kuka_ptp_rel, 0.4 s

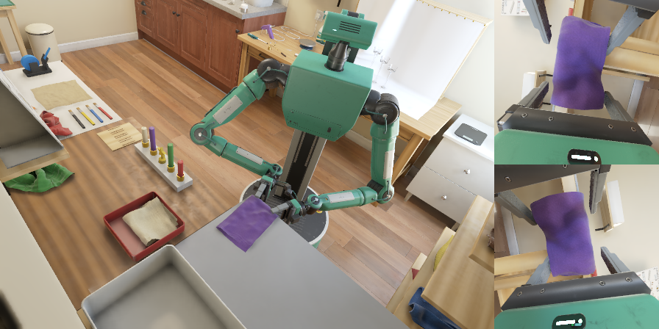R joints 42 33 -104 116 -54 -98 14, 486 -106 774, 100 -5 0, 0 -1 100, 94. L joints 7 23 -49 106 -56 -11 -15, 526 -24 761, 76 -64 -1, -1 1 -100, 108. Torso joints 576. Base. Camera 1307 21 1727, -72 -17 -67, -35 92 14

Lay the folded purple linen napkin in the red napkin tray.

R: PTP_REL {A1 0.09, A2 0.10, A3 0.21, A4 0.91, A5 0.11, A6 -0.29, A7 -0.73}
R: GRIP(79.5)
L: PTP_REL {A1 0.93, A2 0.91, A3 -1.09, A4 0.98, A5 1.12, A6 -1.33, A7 -0.43}
L: GRIP(84.4)
